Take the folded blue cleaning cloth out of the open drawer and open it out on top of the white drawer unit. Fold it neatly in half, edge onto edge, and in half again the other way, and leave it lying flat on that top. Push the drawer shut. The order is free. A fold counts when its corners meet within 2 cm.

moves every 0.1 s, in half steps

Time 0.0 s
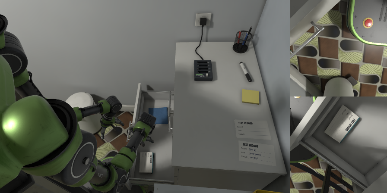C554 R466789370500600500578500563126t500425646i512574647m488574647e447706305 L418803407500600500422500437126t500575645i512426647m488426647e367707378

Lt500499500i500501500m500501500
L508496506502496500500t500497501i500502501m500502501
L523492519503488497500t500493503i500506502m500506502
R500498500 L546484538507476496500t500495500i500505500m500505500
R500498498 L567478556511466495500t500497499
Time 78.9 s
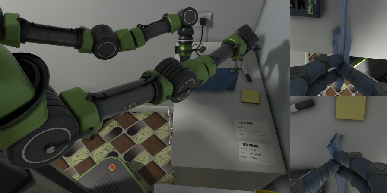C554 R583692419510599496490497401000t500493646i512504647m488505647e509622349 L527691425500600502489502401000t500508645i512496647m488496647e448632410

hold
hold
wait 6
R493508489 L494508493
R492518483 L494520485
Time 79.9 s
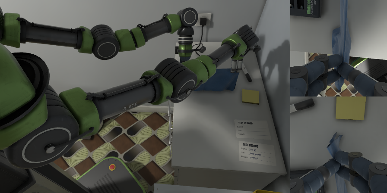C554 R583692419510599496490497401000t500493646i512504647m488505647e509622349 L527692424500600502489502401000t500508645i512496647m488496647e448632410

R492530475500500502500 L493532477
R493532469501500504500 L493534471
R492536465501500506500 L492536467
R491536461502500508500 L492536465502500500500
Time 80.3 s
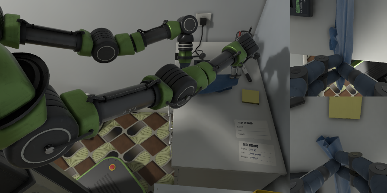C554 R583698414507600497490497401000t500493646i512504647m488505647e509625347 L527698420500600502489502401000t500508645i512496647m488496647e447634408

R490536457504500507500 L490538459504500499500
R491540453508500506500 L489540455506500499500
R490542449509500504500 L490544451508500498500
R489544445511500502500 L490544449510500498500
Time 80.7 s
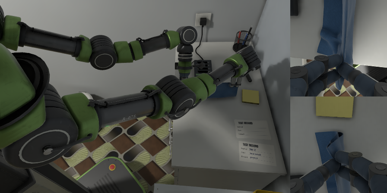C554 R582705407504600501490501401000t500493646i512504647m488505647e508632341 L526705413500600505489505401000t500508645i512496647m488496647e445639403

R489544445511500502500 L490546447512500499500
R489546445511500502500 L490546447512500499500
R491544447513500503500 L490546447512500499500
R490546447513500503500 L490546447512500497500
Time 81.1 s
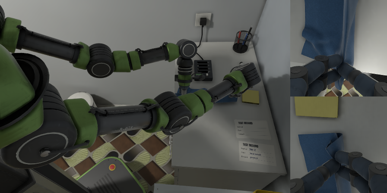C554 R581713399503600507490507401000t500493646i512504647m488505647e504641334 L525712404500599512490512401000t500508645i512496647m488496647e443643397

R491544447513500501500 L490546447512500497500
R490544449511500502500 L490544449510500498500
R492538450509500502500 L490540451508500498500
R491534453506500501500 L491536455506500499500
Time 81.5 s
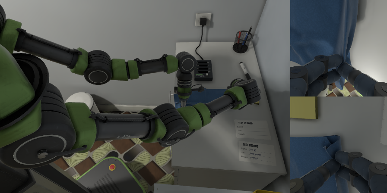C554 R580720391501599513490513401000t500493646i512504647m488505647e502647327 L524720396501598518490518402000t500508645i512496647m488496647e441647392

R492528459 L492530459
R491524463502500500500 L492526465
R495518468 L491520469502500500500
R494516473 L492514473
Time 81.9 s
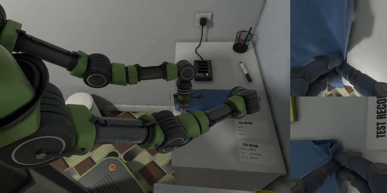C554 R579724385501599514490514402000t500493646i512504647m488505647e500650323 L524724391502598519490519402000t500508645i512496647m488496647e440647389

R495508481 L493508481
hold
hold
hold
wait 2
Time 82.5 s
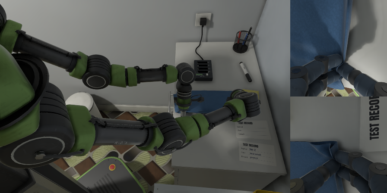C554 R579725383501599514490514402000t500493646i512504647m488505647e500651322 L524725389502598519490519402000t500508645i512496647m488496647e440648388

hold
hold
L494498501
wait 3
R497494497500496500500 L496492491500498500500
R499490494500494500500 L498488482500496498500
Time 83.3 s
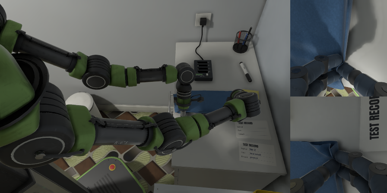C554 R579725383501599514491514401000t500493646i512504647m488505647e500651322 L523725388502598519490519402000t500508645i512496647m488496647e439648388

R500488492500492498500 L498486474500492498500
R500488492501492498500 L498488474500490498500
R498494492501492498500 L498494474500490498500
R498500492500492498500 L498502474500492498500
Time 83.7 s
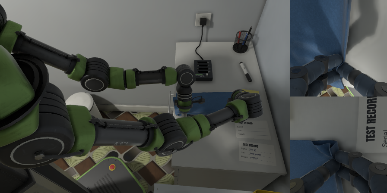C554 R579724381501599515495515401000t500493646i512504647m488505647e500651321 L524723384502598519495519402000t500508645i512496647m488496647e438650386

R500504492500492498500 L498508476500492498500
R501504494500492498500 L499510478
R499502494
L496502493500498500500
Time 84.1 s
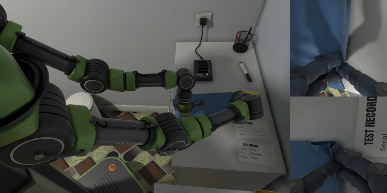C554 R580725380502599515499515401000t500493646i512504647m488505647e502650321 L524725381502598519498519402000t500508645i512496647m488496647e438650384

R498498499
hold
hold
hold
R497484507506500499500 L498484509506500499500
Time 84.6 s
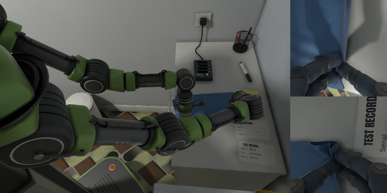C554 R580725380502599515499515401000t500493646i512504647m488505647e502650321 L524725381501598519499519402000t500508645i512496647m488496647e438650384

R497470513512500499500 L498470517512500499500
R498458519518502498500 L498456525518502498500
R499450523522502499500 L499450529522502497500
R498448527524502498500 L499446531526502498500
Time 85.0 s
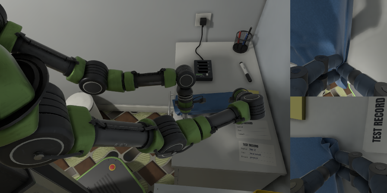C554 R580719384502597524499524403000t500493646i512504647m488505647e500652320 L524719385503596529498529404000t500508645i512496647m488496647e437651383

R499444529526502498500 L500442533528502497500
R499442531528504497500 L501440537531502499500
R501438531530504497500 L499436539533502498500
R499436531532504497500 L499434541534504498500
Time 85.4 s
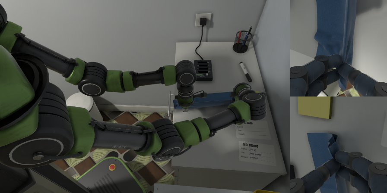C554 R581710389504592539497539408000t500493646i512504647m488505647e498654319 L525709391504590544497544410000t500507645i512496647m488496647e436652382

R500436533532504497500 L499432541534504498500
R500436535532504497500 L501434541534504498500
R501438537532504497500 L501434541534502498500
R501442539532504497500 L500442545533502498500
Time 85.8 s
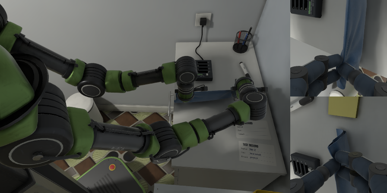C554 R581700395507584554496555416000t500493646i512504647m488505647e497655318 L526698398506580560496560420000t500507645i512496647m488496647e436651380

R499448541530504497500 L502450551531502499500
R501458547526504498500 L501464555525502500500
R500468551524504498500 L502474559520502499500
R501478555520504499500 L500484562516502500500
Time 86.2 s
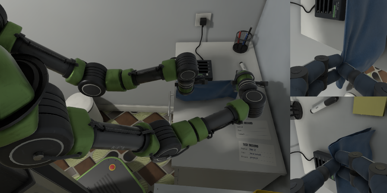C554 R582693403509575566495566425000t500493646i512504647m488505647e496655318 L526693407507571570495571429000t500507645i512496647m488496647e437651381

R501484555516504500500 L503490563515502501500
R503488555515504501500 L502492561513504501500
R503490555512504499500 L502492561513504501500
R501492549512504499500 L501492555511502502500
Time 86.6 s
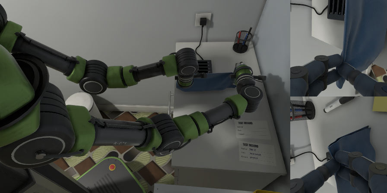C554 R583692412510569571494572431000t500493646i512504647m488505647e498653322 L527691417508566575494576435000t500507645i512496647m488496647e437650383

R500494543510504500500 L501494547510502500500
R499494529 L499494531
hold
hold
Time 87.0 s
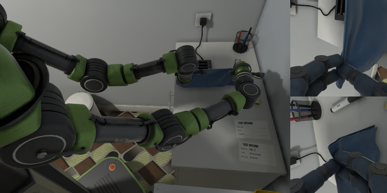C554 R583691417511567574493575434000t500493646i512504647m488505647e500650325 L528691422508563577493578437000t500507645i512496647m488496647e438650385

hold
hold
hold
hold
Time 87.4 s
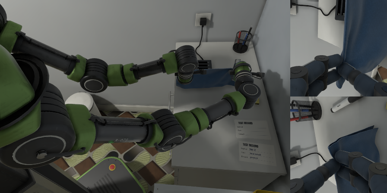C554 R583691416511566574493575434000t500493646i512504647m488505647e500650325 L528691422508563577493578438000t500507645i512496647m488496647e438650385

hold
hold
hold
hold
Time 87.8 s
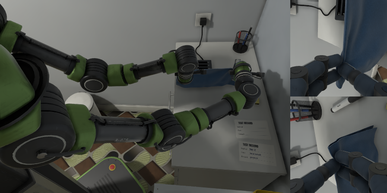C554 R583691417511567574493575434000t500493646i512504647m488505647e500650325 L528691422508563577493578438000t500507645i512496647m488496647e438650385

hold
hold
hold
hold
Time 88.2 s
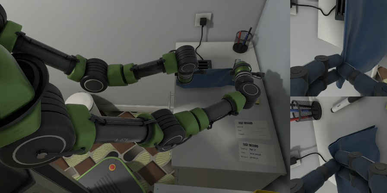C554 R583691416511567574493575434000t500493646i512504647m488505647e500650325 L528691422508563577493578438000t500507645i512496647m488496647e438650385

hold
hold
hold
hold
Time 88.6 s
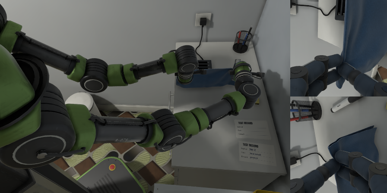C554 R583691416511567574493575434000t500493646i512504647m488505647e500650325 L528691422508563577493578438000t500507645i512496647m488496647e438650385

hold
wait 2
R494508493 L497510495
R495520487 L495522487
R493530479 L493532481
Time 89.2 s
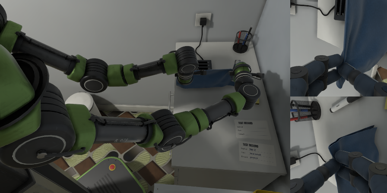C554 R583692416511567574493575434000t500493646i512504647m488505647e499651324 L528692422508563577493578438000t500507645i512496647m488496647e437650385

R494534475 L494536475
R493534471 L494536473
R493536469 L493536469
R492538465498498500500 L492538465498500500500
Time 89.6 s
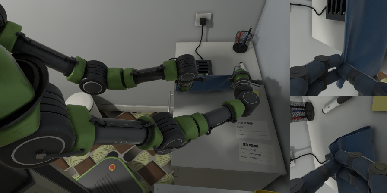C554 R583698411511566574493575434000t500493646i512504647m488505647e499652323 L527698417508563578493578438000t500507645i512496647m488496647e437651383

R493540461496498501500 L491540461496500501500
R494540456495498503500 L490542457494500501500
R491542453495496503500 L491544453492500502500
R493542452491496504500 L490546451490500500500
